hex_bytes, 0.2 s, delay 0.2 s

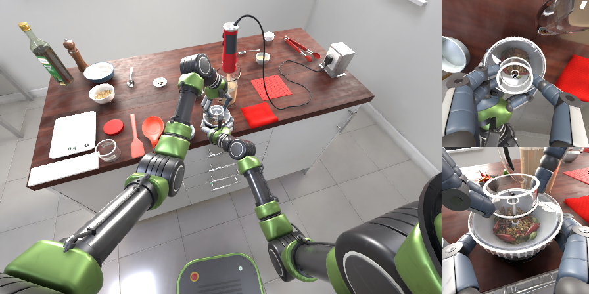R -18 670 583, -10 35 93, 99 0 11, 99, tips 0 -57 145, 12 59 147, -12 58 147. L -16 610 589, 0 100 0, 89 0 46, 47, tips 0 33 145, 12 -32 146, -12 -31 146. Base. Head -9 56. Camera 696, 0 83 56, 100 0 0

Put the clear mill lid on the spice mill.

800800800800800800551800800800800800800800800800800800800807802900BEE800800800800800800800800800800800800800800
